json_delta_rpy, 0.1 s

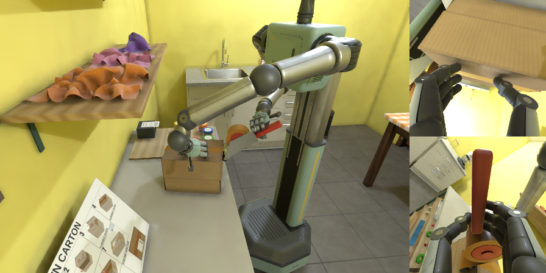R 311 132 290, 62 78 -3, 35 -25 90, 16, tips 0 -18 145, 23 18 147, 0 16 146, -23 13 146. L 589 68 217, -46 -56 -69, 86 -47 -19, 60, tips 0 39 144, 23 -39 146, 0 -38 147, -23 -38 147. Base. Camera 870 863 786, -33 -80 -50, -92 38 -1

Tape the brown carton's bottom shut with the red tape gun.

{"right": {"position": {"x": 10.6, "y": -5.9, "z": 9.9}, "rotation": {"roll": 2.3, "pitch": 3.5, "yaw": 0.1}, "grip": 0.01}, "left": {"grip": 0.55}}
